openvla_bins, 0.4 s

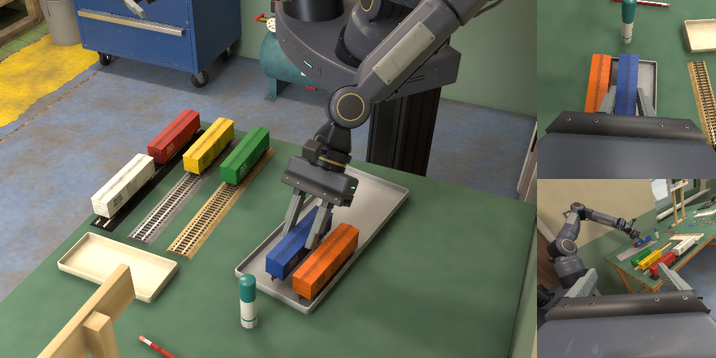R -236 -404 1411, 57 57 -59, -80 56 -23, 110. L 51 93 1027, -33 93 12, -81 -35 46, 35. Camera 767, -1 -79 -62

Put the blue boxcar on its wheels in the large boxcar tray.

128 128 128 128 128 128 255 129 134 133 128 128 128 117
